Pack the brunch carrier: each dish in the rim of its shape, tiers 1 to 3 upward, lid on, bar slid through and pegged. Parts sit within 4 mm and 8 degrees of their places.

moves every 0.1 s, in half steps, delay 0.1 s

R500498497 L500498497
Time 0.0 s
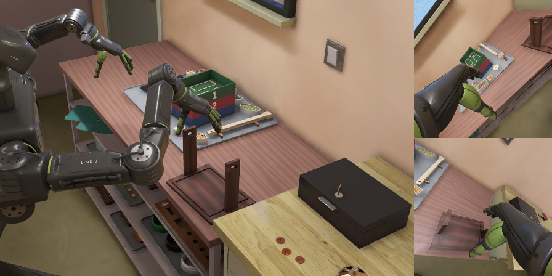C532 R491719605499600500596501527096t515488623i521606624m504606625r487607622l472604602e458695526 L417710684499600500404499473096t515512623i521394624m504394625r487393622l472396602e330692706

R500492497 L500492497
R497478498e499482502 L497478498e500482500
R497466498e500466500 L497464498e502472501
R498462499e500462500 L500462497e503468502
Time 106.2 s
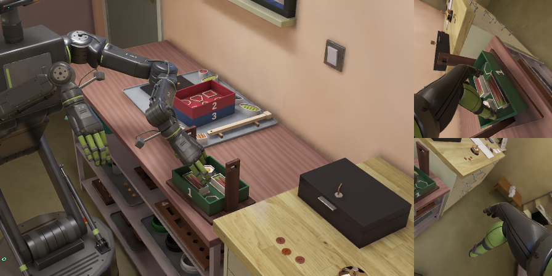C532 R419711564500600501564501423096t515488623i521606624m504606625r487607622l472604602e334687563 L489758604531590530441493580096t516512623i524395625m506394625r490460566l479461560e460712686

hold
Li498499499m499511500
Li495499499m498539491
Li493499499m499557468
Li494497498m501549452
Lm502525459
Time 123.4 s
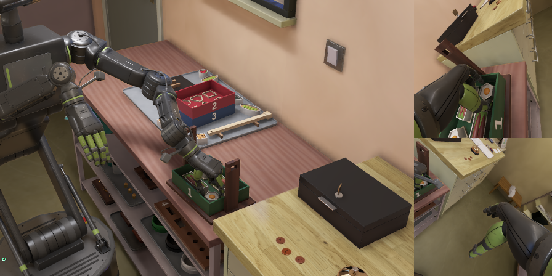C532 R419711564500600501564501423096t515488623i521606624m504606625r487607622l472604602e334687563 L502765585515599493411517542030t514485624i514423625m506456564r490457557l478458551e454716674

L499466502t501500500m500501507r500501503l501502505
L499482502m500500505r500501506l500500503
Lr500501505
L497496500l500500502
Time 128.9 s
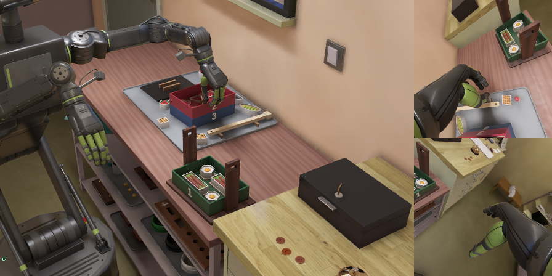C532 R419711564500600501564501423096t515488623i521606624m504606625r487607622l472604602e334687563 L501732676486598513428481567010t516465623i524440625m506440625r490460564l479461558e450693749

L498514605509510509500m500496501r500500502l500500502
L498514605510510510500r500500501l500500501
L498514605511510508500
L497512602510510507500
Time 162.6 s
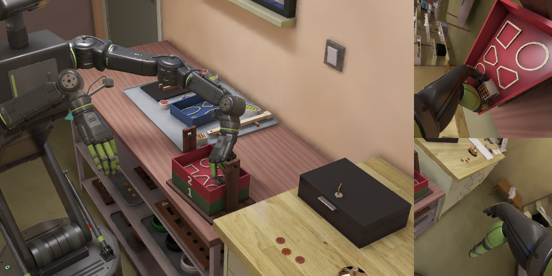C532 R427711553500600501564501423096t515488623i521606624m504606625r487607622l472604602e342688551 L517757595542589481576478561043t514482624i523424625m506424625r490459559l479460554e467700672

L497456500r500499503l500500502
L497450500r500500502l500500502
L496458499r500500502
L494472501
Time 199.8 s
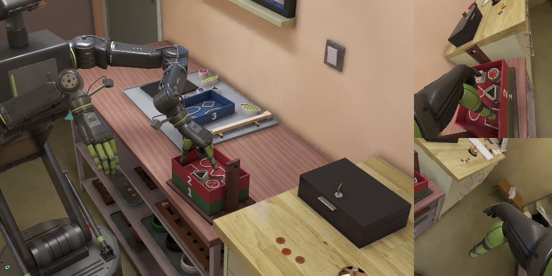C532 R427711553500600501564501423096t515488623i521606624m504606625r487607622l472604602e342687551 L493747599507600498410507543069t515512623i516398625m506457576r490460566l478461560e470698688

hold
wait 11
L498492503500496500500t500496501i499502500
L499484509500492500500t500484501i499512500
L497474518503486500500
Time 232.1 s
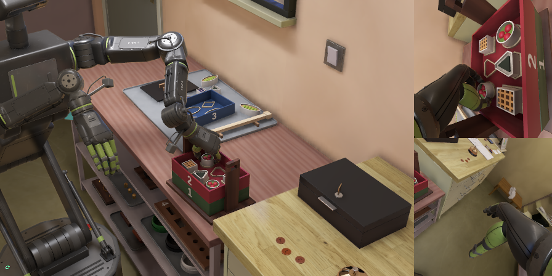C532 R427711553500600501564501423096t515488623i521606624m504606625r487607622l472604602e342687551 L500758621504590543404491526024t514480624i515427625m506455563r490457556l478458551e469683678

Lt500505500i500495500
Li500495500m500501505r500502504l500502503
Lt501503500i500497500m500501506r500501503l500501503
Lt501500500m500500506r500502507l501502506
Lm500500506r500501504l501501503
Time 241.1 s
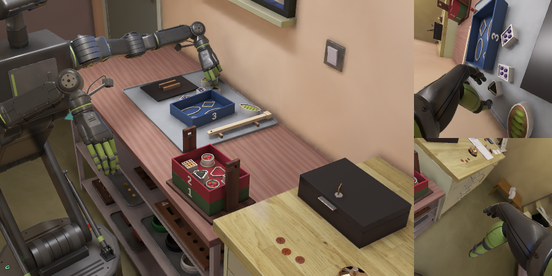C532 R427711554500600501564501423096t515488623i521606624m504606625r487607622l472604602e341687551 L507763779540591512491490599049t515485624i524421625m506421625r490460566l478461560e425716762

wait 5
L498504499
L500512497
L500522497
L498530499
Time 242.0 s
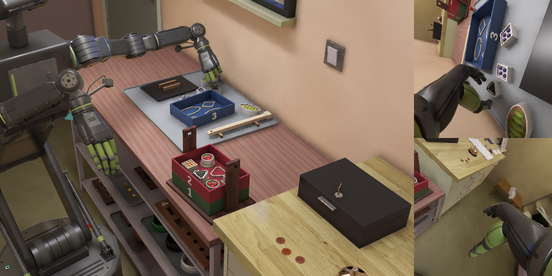C532 R427711554500600501564501423096t515488623i521606624m504606625r487607622l472604602e341687551 L507766778540591512491490599049t515485624i524421625m506421625r490460566l478461560e425717761

L496532499
L497528498
L498518499
L498510499
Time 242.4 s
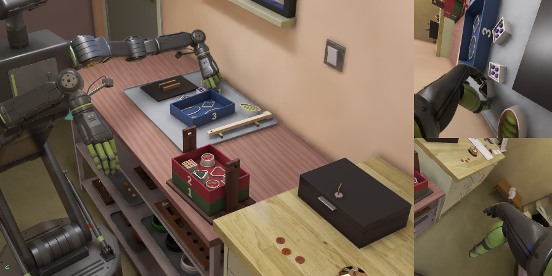C532 R427711554500600501564501423096t515488623i521606624m504606625r487607622l472604602e341687551 L507773778540591512491490599049t515485624i524421625m506421625r490460566l478461560e426720760

hold
hold
hold
Lt500495500i500505500m500505500
hold
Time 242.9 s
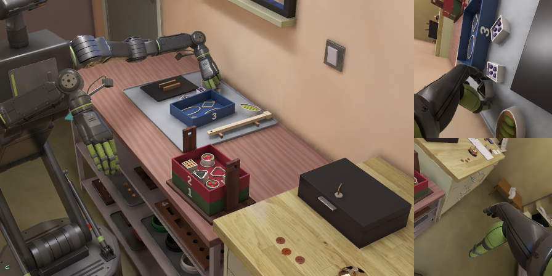C532 R427711554500600501564501423096t515488623i521606624m504606625r487607622l472604602e341687551 L507774778540591512491490599049t515485624i524421625m506422625r490460566l478461560e426720760

Lt500495500i500505500
Lt500496500i500505500m500505500
Lt500501500i500505500
Li500501500m501500500
Lt501494499i500501499m500501499r500500499l501500499
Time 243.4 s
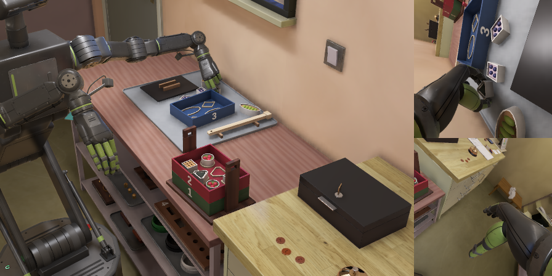C532 R427711553500600501564501423096t515488623i521606624m504606625r487607622l472604602e341687551 L507774778540591512491490599039t515482624i524427626m506428625r490460566l478461560e426720760

Lt501486498i500503499m500503499r500500497l501500497
Lt501484497i499505499m500506498
Lt501487498i499506499r500500497
Lt501487498i499508499m500508498r500500497l501500497
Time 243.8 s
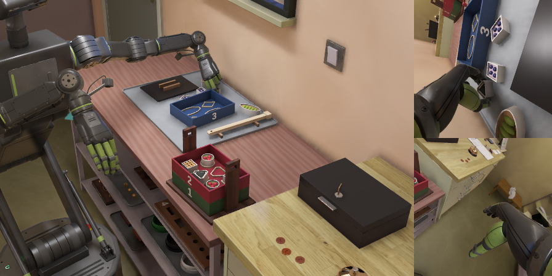C532 R427711554500600501564501423096t515488623i521606624m504606625r487607622l472604602e341687551 L507774779540591512491490599037t515480624i524427625m506427625r490460564l479461558e426720760

hold
Lr500500497
Lm500507498r500500497l500500498
hold
L498490499t501486497i499506499r500499497l500499498
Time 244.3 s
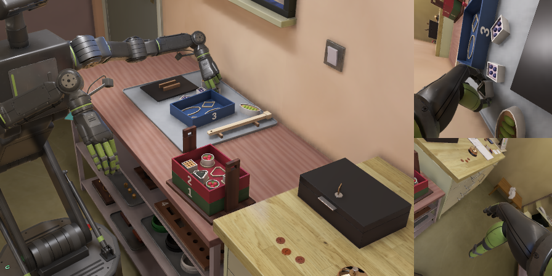C532 R427711554500600501564501423096t515488623i521606624m504606625r487607622l472604602e341687551 L507774778540591512491490599037t515480624i524428625m507428625r490460560l479461554e426720760

L498478499
L498462493
L497444483r499499499l500499499
L496432468
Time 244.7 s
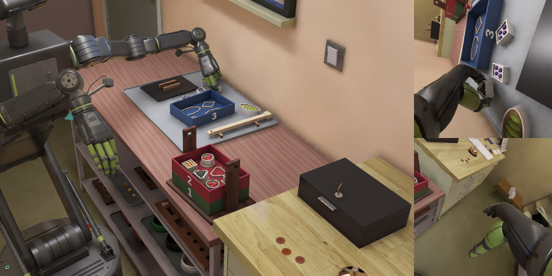C532 R427711554500600501564501423096t515488623i521606624m504606625r487607622l472604602e341687551 L507768778540591512491490599037t515480624i523428625m507428625r491459557l479460552e425719760

L496430448
L497442426r500499499l500499499
L498458407
L498472397
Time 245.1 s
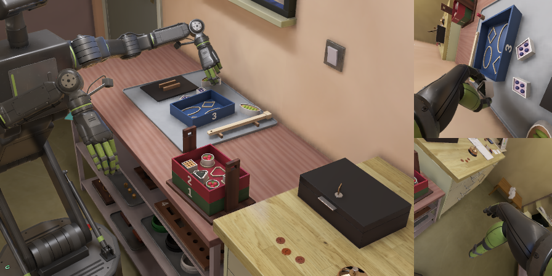C532 R427711554500600501564501423096t515488623i521606624m504606625r487607622l472604602e341687551 L507755764540591512491490599037t515480624i523428625m507428625r490458557l478459551e420718763

L498482394
L499484393
L497486392
L497488392
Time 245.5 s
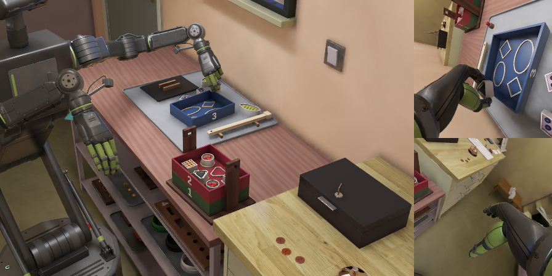C532 R427711553500600501564501423096t515488623i521606624m504606625r487607622l472604602e341687551 L507751741541591512491490599037t515480624i523428625m507428625r490458556l478458551e417720764

L497488392e519502491
L497486392e528500488
L498484394e533490489
L498486394e538482488
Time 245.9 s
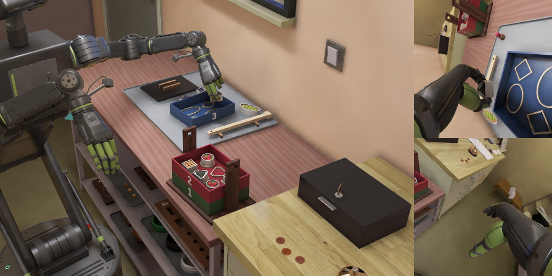C532 R427711553500600501564501423096t515488623i521606624m504606625r487607622l472604602e341687551 L507749717541591512491490599037t515480624i523428625m507428625r490458556l478458551e421720762

L496486393e542478486
L496486393e547476483
L496486393e555470476
L496486393
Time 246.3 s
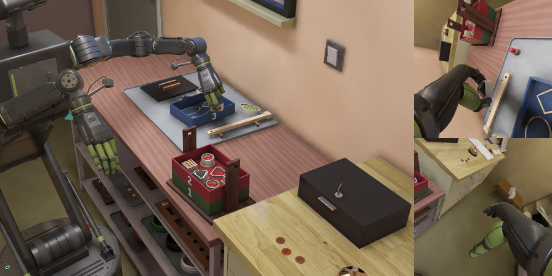C532 R427711553500600501564501423096t515488623i521606624m504606625r487607622l472604602e341687551 L507747693541591512491491599037t515480624i523428625m507428625r490458556l478458551e431714759

L498486394
L496486393
L496486393
L498486394
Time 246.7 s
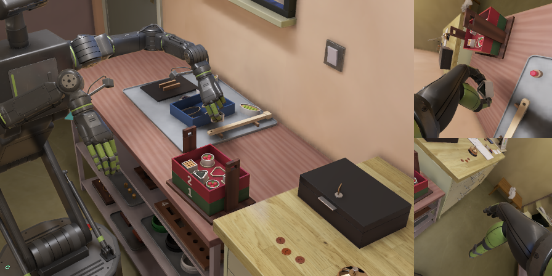C532 R427711553500600501564501423096t515488623i521606624m504606625r487607622l472604602e341687551 L507745669541591512492490599037t515480624i523428625m507428625r490458556l478458551e445703751

L498486394497502500500
L495486395
L495486395e550452415
L496486393e544462409
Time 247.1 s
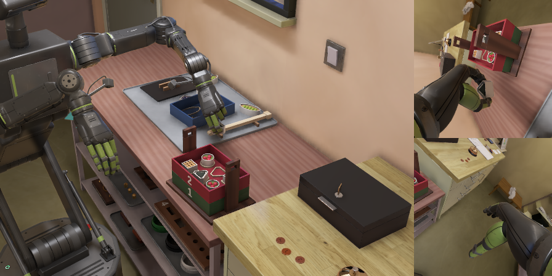C532 R427711553500600501564501423096t515488623i521606624m504606625r487607622l472604602e341687551 L508743646540591511492491599037t515480624i523428625m507428625r490458556l478458551e458689736

L496488393e537464405
L497492396
L497502402
L497516416
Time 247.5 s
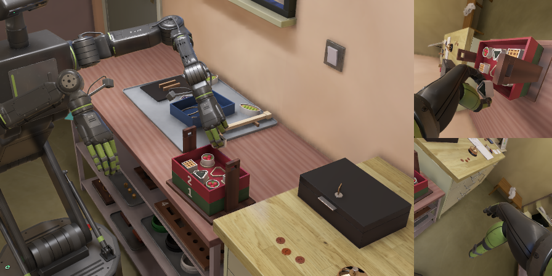C532 R427711553500600501564501423096t515488623i521606624m504606625r487607622l472604602e341687551 L508742622541591511492491599037t515480624i523428625m507428625r490458556l478458551e467681715

L497534436
L498544459
L497544480t500486498i500507499r500499499
L496532495
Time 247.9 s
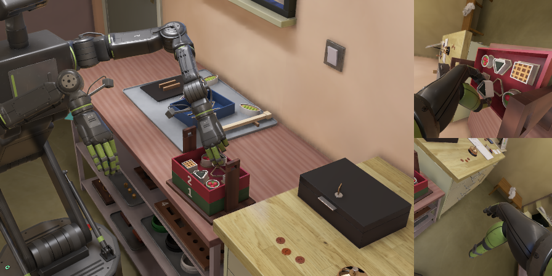C532 R427711553500600501564501423096t515488623i521606624m504606625r487607622l472604602e341687551 L508750609541591511492491599037t515480624i523428625m507428625r490458556l478458551e470681699

L497518500
L497506500
hold
hold
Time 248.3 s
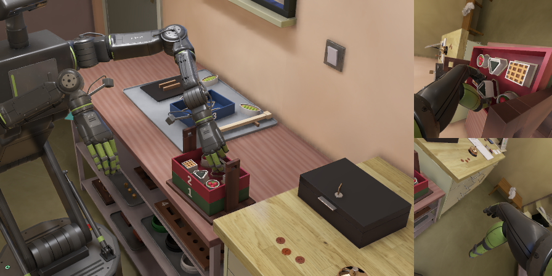C532 R427711553500600501564501423096t515488623i521606624m504606625r487607622l472604602e341687551 L508754609541591511492491599037t515480624i524428626m507428625r490457556l478458551e470684698

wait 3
L498496503
hold
L496496502
hold
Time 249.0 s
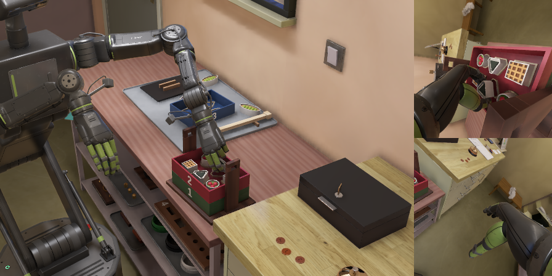C532 R427711553500600501564501423096t515488623i521606624m504606625r487607622l472604602e341687551 L508754610541591511492491599037t515480624i524428626m507428625r490457556l478458551e470684698

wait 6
L497500498500498500500
L497504498499498502500t502486497m499506499
L498506499499498502500e500500493
L497508500499498502500e500498493
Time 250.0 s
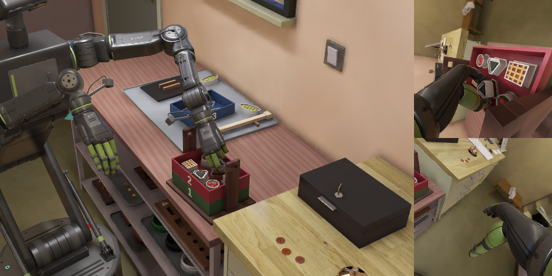C532 R427711553500600501564501423096t515488623i521606624m504606625r487607622l472604602e341687551 L508755609540591511492492599037t515480624i524428626m507428625r490457556l478458551e470684697

L497508500
L497508500
L497506500
L497502500
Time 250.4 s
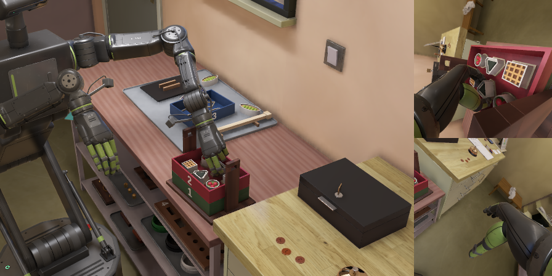C532 R427711553500600501564501423096t515488623i521606624m504606625r487607622l472604602e341687551 L508757609540591511491492599037t515480624i524428626m506428626r490457556l478458551e470684697

hold
hold
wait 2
L497500500
hold
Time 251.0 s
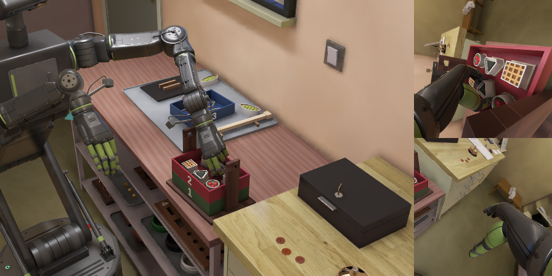C532 R427711553500600501564501423096t515488623i521606624m504606625r487607622l472604602e341687551 L508758609540591511491492599037t515480624i524428626m506428626r490457556l478458551e470684697

hold
Lt501490498i499505499m500505498
Lt500496500i500502500m500502500
Lt500501500i500499500m500499500
Lt500503500i500496500m500496500
Lt500505500i500494500m500494500
hold
Lt500502500
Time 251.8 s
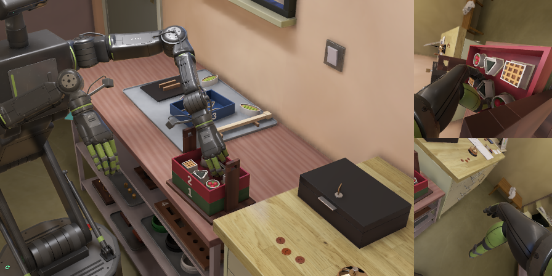C532 R427711553500600501564501423096t515488623i521606624m504606625r487607622l472604602e341687551 L508758609540591511491492599043t515483624i524424626m506424626r490457556l478458551e470684696

Lr500501502l500501501
hold
L497490500m500499500
L497480500r500500501l500500502
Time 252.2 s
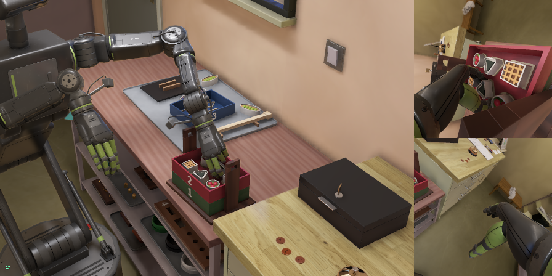C532 R427711553500600501564501423096t515488623i521606624m504606625r487607622l472604602e341687551 L508758609540591511491492599048t515485624i524421626m506422626r490458557l478459552e470684696

L497464500r500500501
L497450500r500500503
L497452500r500500504l500500502
L496466499l501502503
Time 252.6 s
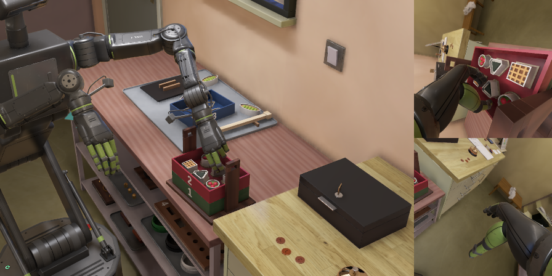C532 R427711553500600501564501423096t515488623i521606624m504606625r487607622l472604602e341687551 L508752609540591511491492599049t515485624i524421626m506421626r490458559l478459553e470682698

L496482499r500500503l501502504
Ll501501504
Lr500500502
L497496500r500500502
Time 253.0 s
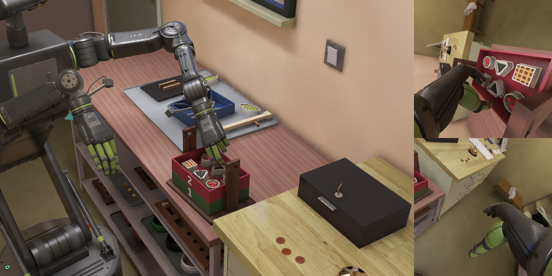C532 R427711553500600501564501423096t515488623i521606624m504606625r487607622l472604602e341687551 L508747609539591511491492599049t515485624i524421626m506421626r490458563l479461557e470681699

Ll500500501
Lr500501501
hold
L498496499r500501501
hold
L497496500
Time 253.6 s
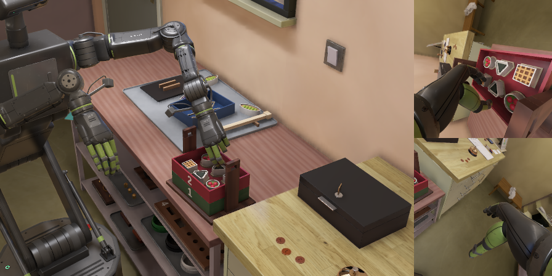C532 R427711553500600501564501423096t515488623i521606624m504606625r487607622l472604602e341687551 L508747609540591511491492599049t515485624i524421626m506421626r490459565l478461559e470681699

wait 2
L496494512502498501500t500488500i500513500m500512500
L497490525503496502500m500513500
L499486546504492505500t500488500i500514500m500513500
L499484566504490508500t500497500e492496551
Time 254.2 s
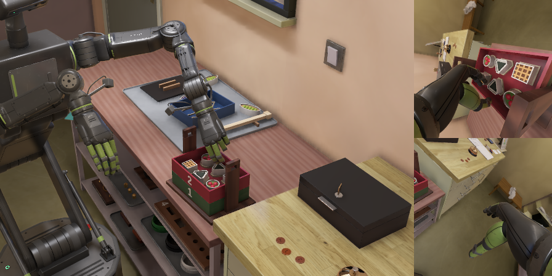C532 R427711553500600501564501423096t515488623i521606624m504606625r487607622l472604602e341687551 L508746612538591513489491599032t515477624i524431626m506430626r490459566l478461559e469681701

L498486585505486511500t500497500m500504500e488498563
L499492596506484512500t500497500
L499500600508484513500t500497499i500502499m500503499
L499508600508484513500t501493498i499504498m500504498r500500498l500500499
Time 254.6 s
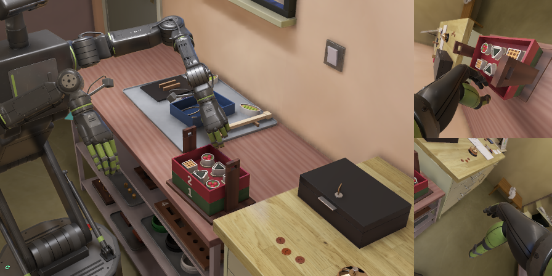C532 R427711553500600501564501423096t515488623i521606624m504606625r487607622l472604602e341687551 L507744629530594519480487597020t515472624i524437626m506437626r490459566l478461559e467681715

L500510599505482514500t500499500i500499500m500499500r500500501l501500500
L500514599505482514500t500500501
L499516600506482512500l500500501
L499514600505482514500m500499500
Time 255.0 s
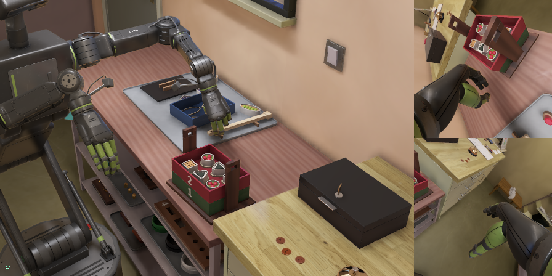C532 R427711553500600501564501423096t515488623i521606624m504606625r487607622l472604602e341687551 L507747652517595526469480593016t515469624i524438625m506438625r490459566l479461559e461687730

L500514599505482514500
L500516599505482514500
L500516599505482514500
L500516602503482512500e465532539
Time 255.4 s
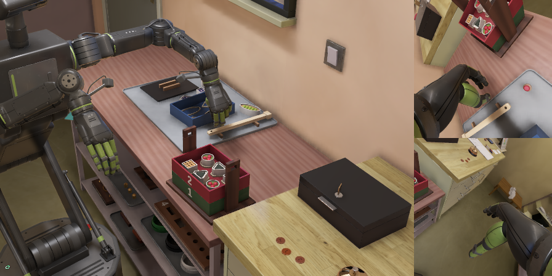C532 R427711553500600501564501423096t515488623i521606624m504606625r487607622l472604602e341687551 L507751674503595530459474587017t515469625i524437626m506437625r490459566l478461560e454694743

L500516602502482514500e464534536
L499516600502482514500e465530531
L498516598503482512500e468524526
L500516592503484512500
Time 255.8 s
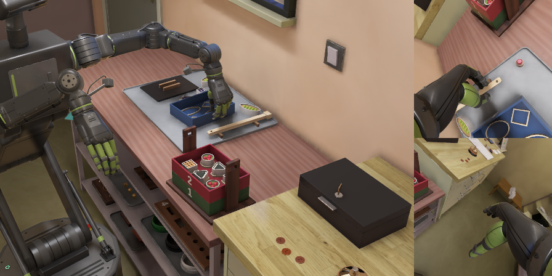C532 R427711553500600501564501423096t515488623i521606624m504606625r487607622l472604602e341687551 L506755697489594531451467581017t515469625i524437626m506437625r490459566l478461560e445701751

L499512576502486511500
L498508558501488508500
L499504536
L500500517502498501500
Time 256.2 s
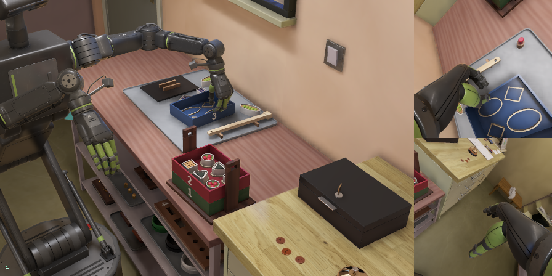C532 R427711553500600501564501423096t515488623i521606624m504606625r487607622l472604602e341687551 L506759714478593530445462574017t515469625i524437626m506437625r490459566l478461560e440704755

L498498506
hold
hold
hold
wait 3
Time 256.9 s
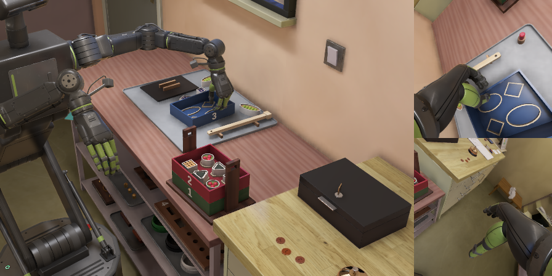C532 R427711553500600501564501423096t515488623i521606624m504606625r487607622l472604602e341687551 L506759716477592531444461574017t515469625i524437626m506437625r490459566l478461560e440704755

hold
L497504500
L497512500
L497526500
L497534500
L497534500e502508497
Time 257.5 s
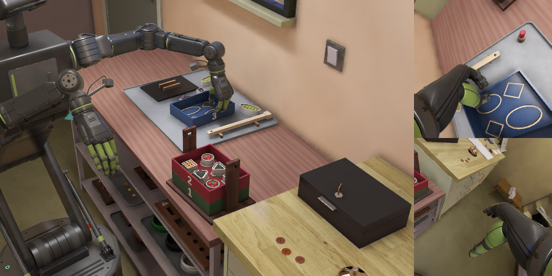C532 R427711553500600501564501423096t515488623i521606624m504606625r487607622l472604602e341687551 L506763716477592531445461574017t515469625i524437626m506437625r490459566l478461560e440704755

L497530500
L497520500
L497512500
hold
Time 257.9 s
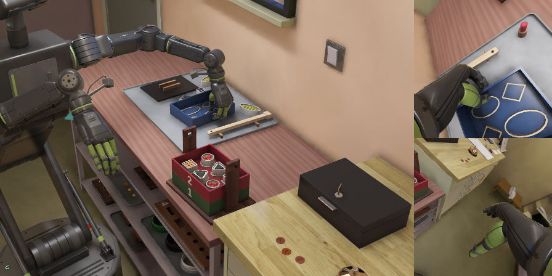C532 R427711553500600501564501423096t515488623i521606624m504606625r487607622l472604602e341687551 L506770716477592531445461574017t515469625i524437626m506437625r490459566l478461560e440705755

hold
hold
Lt500494500i500506500m500505500
hold
Lt500494500i500506500m500505500
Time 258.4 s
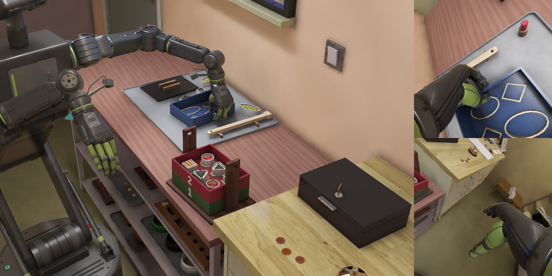C532 R427711553500600501564501423096t515488623i521606624m504606625r487607622l472604602e341687551 L506770716477592531445461574013t515467625i524439626m506439625r490459566l478461560e440705755

Lt500494500i500507500m500505500
Lt500495500i500507500m500505500
Li500501499m500505500
L497498500500498500500t500494498i499505498m500502499r500500499
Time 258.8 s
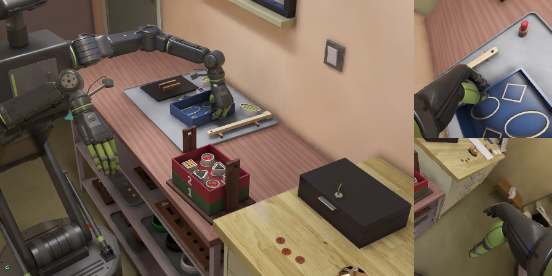C532 R427711553500600501564501423096t515488623i521606624m504606625r487607622l472604602e341687551 L506770716477592531444461574004t515463626i525444627m506444626r490459566l478461560e440705755

Lt501487495i498507497m500503497r500500497l501500498
Lt502481492i497510496m499506495
Li497510496m499507496r500500497l501499497
Lr500500497l501500497
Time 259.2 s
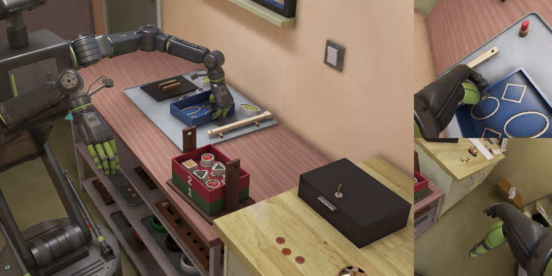C532 R427711553500600501564501423096t515488623i521606624m504606625r487607622l472604602e341687551 L506771716477592530444462573001t515461624i524445626m506444625r490459564l479461558e440705755

Lt502484494
Lr500500497l500500498
Li498510496r499500497l500500498
hold
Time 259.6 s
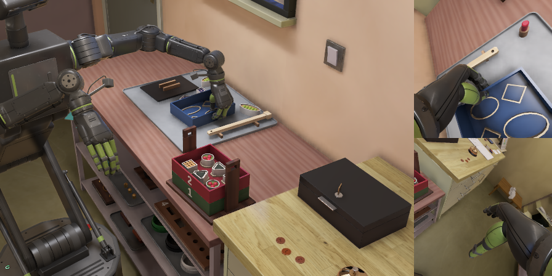C532 R427711553500600501564501423096t515488623i521606624m504606625r487607622l472604602e341687551 L506771716477592530444462573001t515461624i524445626m506444625r491459561l479461555e440705755

L497492500r500499497l500499498
L497484500
L497476500
L497466500r499499498l500499498
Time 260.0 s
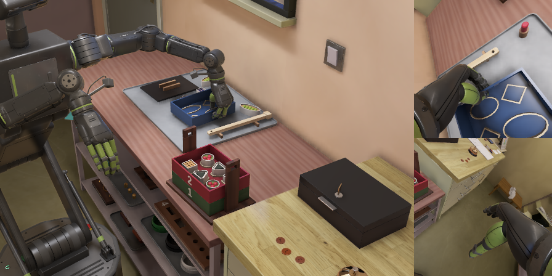C532 R427711553500600501564501423096t515488623i521606624m504606625r487607622l472604602e341687551 L506769716477592530444462573001t515461624i524445626m506444625r490459558l479460553e440705755

L497464500
L498470499
L498480499
hold
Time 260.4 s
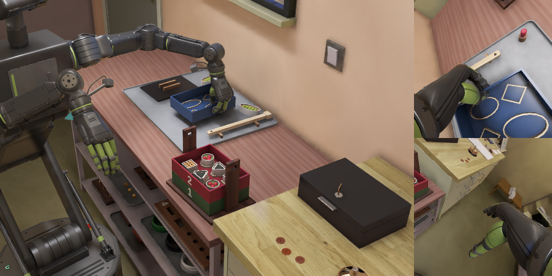C532 R427711553500600501564501423096t515488623i521606624m504606625r487607622l472604602e341687551 L506763716477592530444462573001t515461624i524445626m506444625r490458556l478459551e439705755

hold
hold
L496486499
L496472495
L496458485502494501500
